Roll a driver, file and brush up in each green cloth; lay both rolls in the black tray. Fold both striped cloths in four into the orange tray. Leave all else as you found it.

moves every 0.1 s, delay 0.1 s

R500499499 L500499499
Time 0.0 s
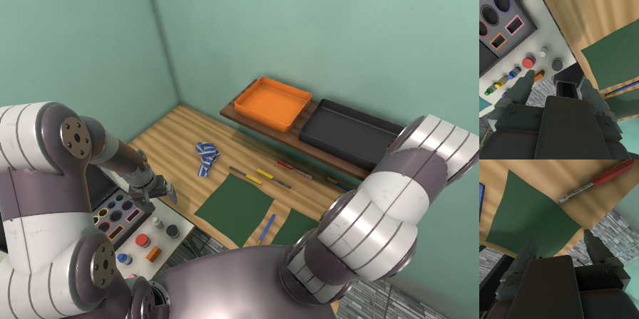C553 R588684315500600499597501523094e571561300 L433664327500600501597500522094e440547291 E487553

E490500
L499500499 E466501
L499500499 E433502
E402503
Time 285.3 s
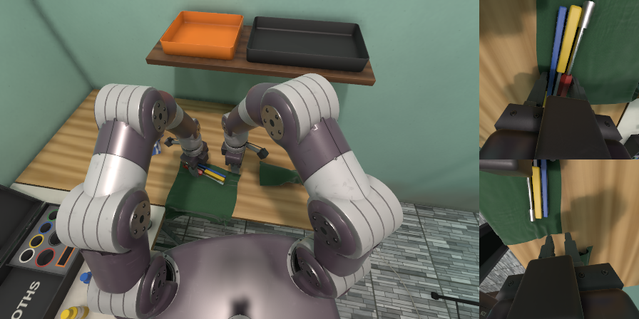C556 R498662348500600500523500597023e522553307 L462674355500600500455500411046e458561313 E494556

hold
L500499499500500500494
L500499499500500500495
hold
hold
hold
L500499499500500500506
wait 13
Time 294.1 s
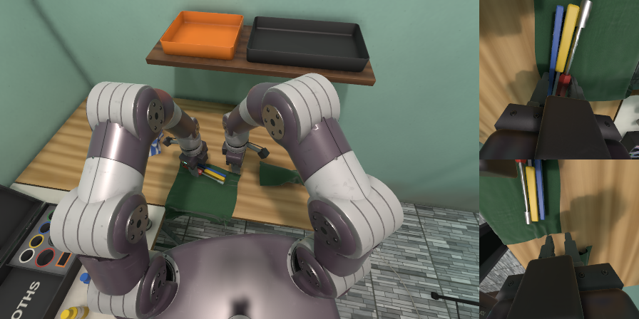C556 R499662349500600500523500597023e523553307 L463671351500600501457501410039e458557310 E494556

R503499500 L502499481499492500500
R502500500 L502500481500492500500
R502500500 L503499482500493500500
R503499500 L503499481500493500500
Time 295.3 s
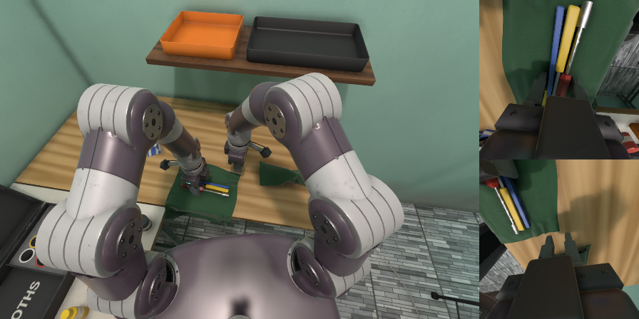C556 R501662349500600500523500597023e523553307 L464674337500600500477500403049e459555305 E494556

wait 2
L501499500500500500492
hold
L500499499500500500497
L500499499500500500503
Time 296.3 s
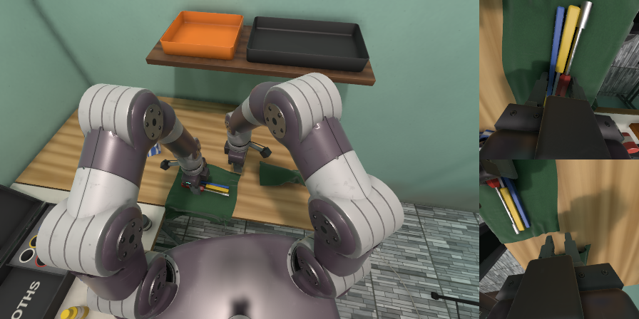C556 R501662349500600500523500597023e523553307 L464674337500600500477500403044e459555305 E494556

hold
L500498499500500500500
L500489499
L500480500500500500504
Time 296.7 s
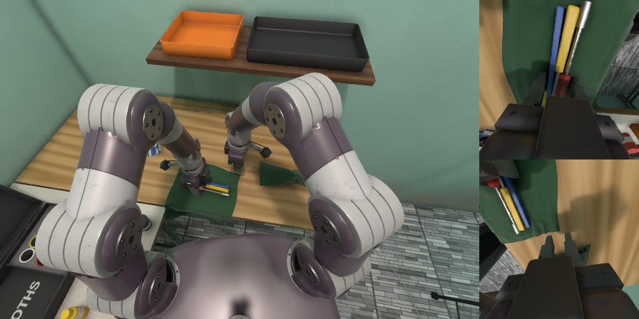C556 R501662349500600500523500597023e523553307 L464673337500600500477500403050e459554303 E494556

L500476499
L500477499
L500486499
hold
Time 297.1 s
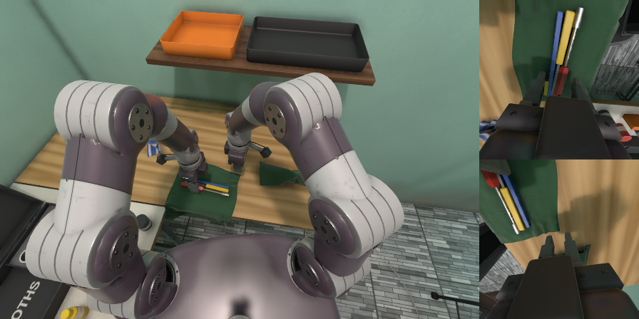C556 R501662349500600500523500597023e523554308 L464664337500600501477501403054e458549298 E494556

hold
hold
hold
L495499510500499500493
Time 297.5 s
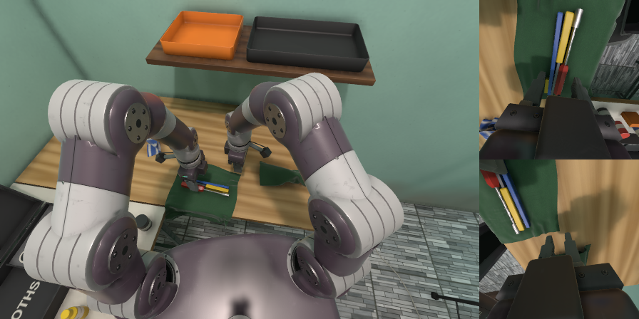C556 R501662349500600500523500597023e523553307 L464664337500600500477500403054e458549298 E494556

L490499521
L488499526500499500492
R499499500 L488499526
R491500498500502500500 L488499524500499500493
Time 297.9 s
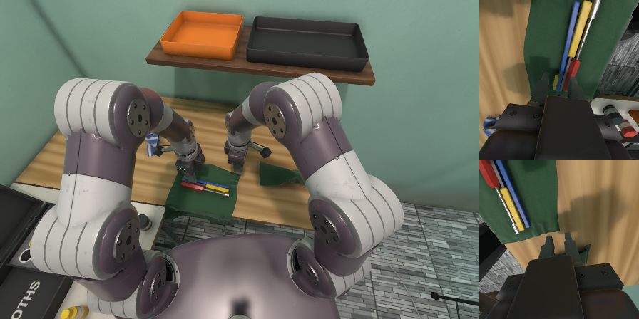C556 R501662349500600500523500597023e523554307 L460664346500600500479500402039e455552304 E494556

R482502498500504500500 L488499524
R478504498500504500500 L488499525501499501492
R480503498500504501500 L489499523501499501500
R488501499 L494499513
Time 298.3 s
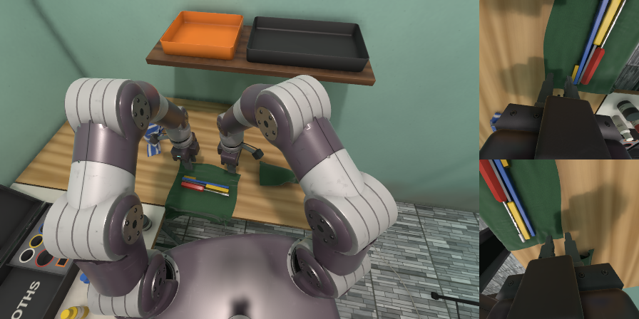C556 R493663349500600500528500596023e518556308 L455663357500600500480500402024e453556310 E494556

hold
hold
L501499499
R500501499 L500501500500499500500
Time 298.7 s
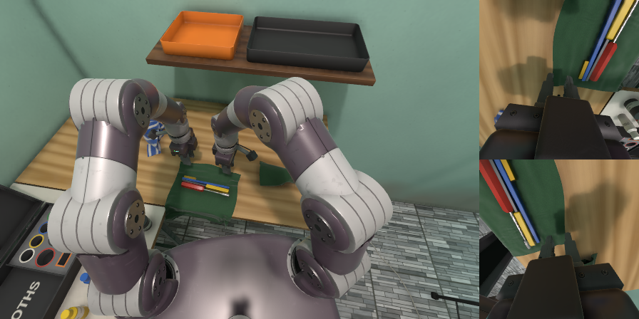C556 R491664349500600500529500596023e518556308 L453663359500600500480500402024e452556311 E494556

R500508499500501500500 L500508500
R499516499500502499500 L501515499500498500500
R499519499 L501518499500497500500
R499518499501501500500 L500517499501498500500
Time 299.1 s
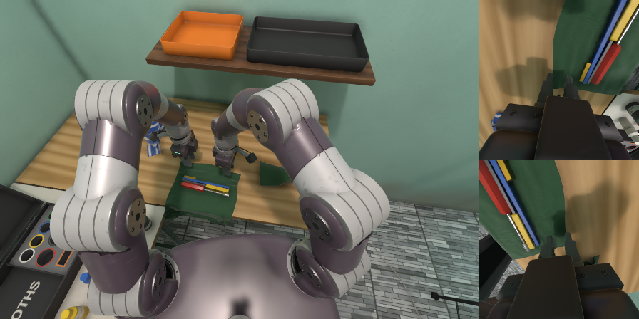C556 R491669349501600500531500595023e516560311 L454668359500600499483499401024e453560313 E494556

R500513498 L500513499501499500500
R501508498 L501508499
R501506499 L501505499
R500505500 L500505499
